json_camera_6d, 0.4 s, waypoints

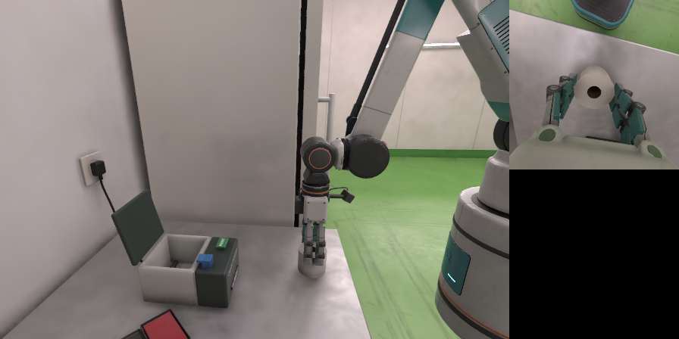R 149 204 694, 2 95 32, -13 32 -94, 71. Camera 479, -2 -95 -32
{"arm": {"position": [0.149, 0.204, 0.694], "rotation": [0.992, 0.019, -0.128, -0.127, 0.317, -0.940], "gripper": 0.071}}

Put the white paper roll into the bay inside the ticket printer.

{"arm": {"position": [0.149, 0.187, 0.689], "rotation": [0.992, 0.019, -0.128, -0.127, 0.317, -0.940], "gripper": 0.062}}
